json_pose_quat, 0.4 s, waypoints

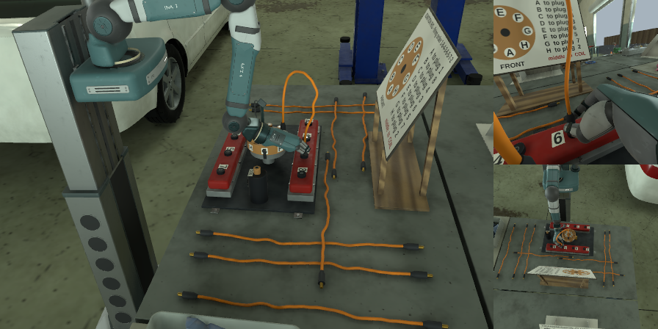R 555 54 945, 51 54 -67, 75 -66 4, 2, tips 17 34 124, 16 59 125, 7 45 62. Base. Camera 550 -1118 1660, -12 83 -55, 99 10 -7
{"arm": {"position": [0.555, 0.054, 0.945], "rotation": [0.151, -0.831, -0.381, -0.376], "gripper": 0.002, "thumb": [0.017, 0.034, 0.124], "index": [0.016, 0.059, 0.125], "middle": [0.007, 0.045, 0.062]}, "base": [0.000, 0.000, 0.000]}

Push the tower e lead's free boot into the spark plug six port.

{"arm": {"position": [0.553, 0.054, 0.935], "rotation": [0.153, -0.830, -0.380, -0.377], "gripper": 0.000, "thumb": [0.017, 0.059, 0.113], "index": [0.022, 0.031, 0.111]}}
